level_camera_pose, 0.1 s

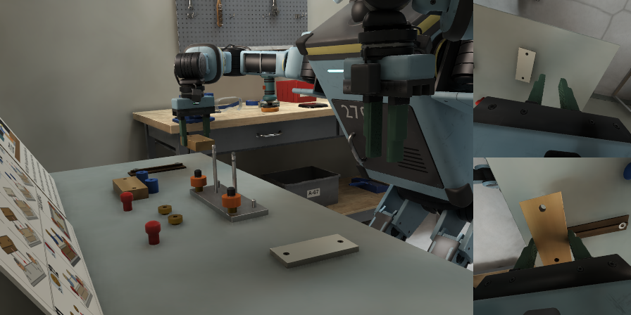R -126 209 1218, 0 100 1, -90 0 -44, 55. L 189 121 562, 0 100 -1, 45 0 -89, 27. Base. Camera 290, -1 21 98, 100 5 0
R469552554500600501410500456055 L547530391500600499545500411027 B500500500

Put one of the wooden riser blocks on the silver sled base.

R474549543500600500410500456046
